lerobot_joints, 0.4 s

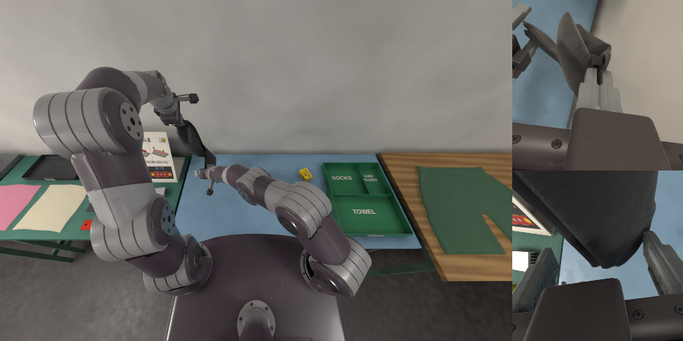R joints -45 54 53 29 -160 1 -165, 513 267 111, 50 50 -71, 30 -87 -40, 94. L joints 13 14 13 88 0 39 84, 548 299 422, 43 10 -90, 89 9 44, 4. Torso joints 782. Base. Head 0 56. Camera 14 2 867, 56 0 -83, 0 -100 0
{"right_j1.pos": -45.3, "right_j2.pos": 53.7, "right_j3.pos": 53.1, "right_j4.pos": 29.0, "right_j5.pos": -160.0, "right_j6.pos": 0.8, "right_j7.pos": -165.3, "right_grip.pos": 100, "left_j1.pos": 12.6, "left_j2.pos": 13.6, "left_j3.pos": 12.9, "left_j4.pos": 88.4, "left_j5.pos": 0.0, "left_j6.pos": 38.8, "left_j7.pos": 83.9, "left_grip.pos": 4, "t1.pos": 782.4, "forward.pos": 0.0, "left.pos": 0.0, "turn_left.pos": 0.0, "pan.pos": 0.0, "tilt.pos": 55.6}

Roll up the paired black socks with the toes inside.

{"right_j1.pos": -45.3, "right_j2.pos": 53.7, "right_j3.pos": 53.1, "right_j4.pos": 29.0, "right_j5.pos": -160.0, "right_j6.pos": 0.8, "right_j7.pos": -165.3, "right_grip.pos": 100, "left_j1.pos": 12.5, "left_j2.pos": 13.5, "left_j3.pos": 12.9, "left_j4.pos": 88.6, "left_j5.pos": 0.0, "left_j6.pos": 39.1, "left_j7.pos": 85.5, "left_grip.pos": 0, "t1.pos": 782.4, "forward.pos": 0.1, "left.pos": 0.0, "turn_left.pos": 0.0, "pan.pos": 0.1, "tilt.pos": 55.7}
